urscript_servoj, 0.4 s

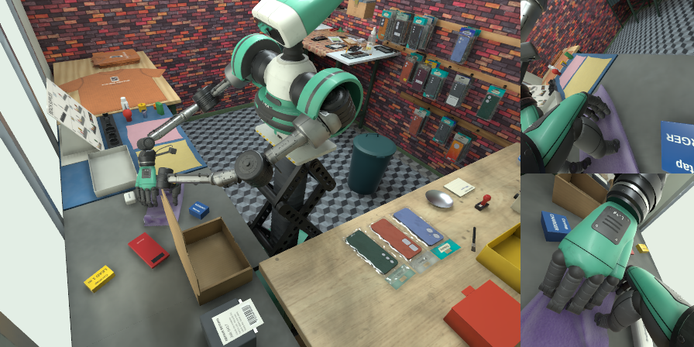R joints 33 39 -43 75 80 -55 -55, 501 -193 16, 0 2 -100, 44 90 1, 50, tips 15 14 125, 21 79 125, 4 79 125, -12 79 121, -28 81 110. L joints 56 -5 -78 45 94 -59 -84, 427 -157 16, 6 -7 -100, 44 90 -4, 50, tips 15 -15 124, 21 -79 125, 4 -79 125, -13 -80 122, -28 -82 110. Torso joints 354. Base. Camera 625 765 869, -42 -65 -63, -84 53 2
servoj([0.5745, 0.6853, -0.7582, 1.3139, 1.4003, -0.9631, -0.9573]) # right
rq_move(122) # right
set_thumb([0.015, 0.014, 0.125]) # right
set_index([0.021, 0.079, 0.125]) # right
set_middle([0.004, 0.079, 0.125]) # right
set_ring([-0.012, 0.079, 0.121]) # right
set_little([-0.028, 0.081, 0.110]) # right
servoj([0.9773, -0.0820, -1.3689, 0.7771, 1.6433, -1.0240, -1.4615]) # left
rq_move(123) # left
set_thumb([0.015, -0.015, 0.124]) # left
set_index([0.021, -0.079, 0.125]) # left
set_middle([0.004, -0.079, 0.125]) # left
set_ring([-0.013, -0.080, 0.122]) # left
set_little([-0.028, -0.082, 0.110]) # left
set_torso([0.354])
set_base([0.000, 0.000, 0.0000])

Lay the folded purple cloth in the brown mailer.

servoj([0.5758, 0.6744, -0.7616, 1.2937, 1.3970, -0.9566, -0.9670]) # right
set_index([0.021, 0.079, 0.126]) # right
set_middle([0.004, 0.079, 0.126]) # right
set_ring([-0.012, 0.080, 0.121]) # right
servoj([0.9797, -0.0984, -1.3825, 0.7380, 1.6659, -1.0132, -1.4862]) # left
rq_move(124) # left
set_middle([0.004, -0.078, 0.125]) # left
set_ring([-0.012, -0.080, 0.122]) # left
set_base([0.000, 0.000, -0.0001])
